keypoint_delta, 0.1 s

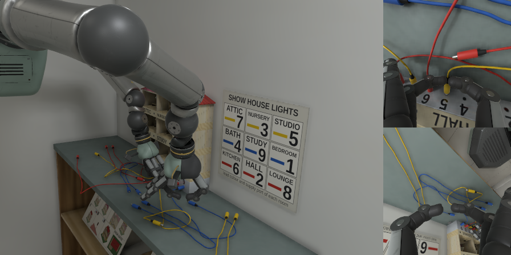R -6 411 834, 4 97 26, -98 -1 18, 12, tips 0 -16 129, 23 101 130, 0 14 131, -23 101 131. L -122 530 1253, 30 95 -8, -52 24 82, 1, tips 0 11 129, 23 -93 138, 0 -8 131, -23 -93 137. Base. Camera 542, 1 25 97, 100 -4 0

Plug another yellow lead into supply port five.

R500500500505500499496500501t500500500i500501499m500500500r500501499 L502497501504498499500500506t500497498i500501501m500505497r500505503 B500500500
